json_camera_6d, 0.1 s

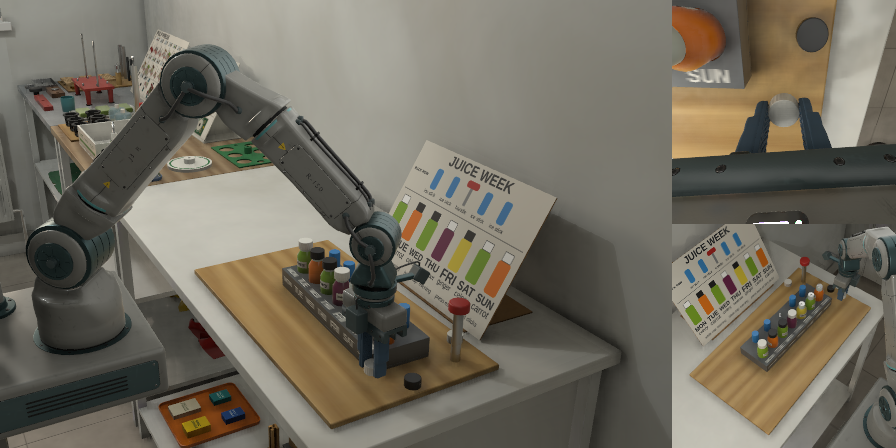R 60 229 1210, 0 92 38, 57 31 -76, 28. Base. Camera 1576, 1 -92 -38
{"arm": {"position": [0.060, 0.229, 1.210], "rotation": [0.819, -0.217, 0.531, 0.574, 0.314, -0.756], "gripper": 0.028}, "base": [0.000, 0.000, 0.000]}

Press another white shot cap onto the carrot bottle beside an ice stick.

{"arm": {"position": [0.065, 0.183, 1.211], "rotation": [0.819, -0.215, 0.533, 0.574, 0.315, -0.756], "gripper": 0.018}, "base": [0.000, 0.000, 0.000]}
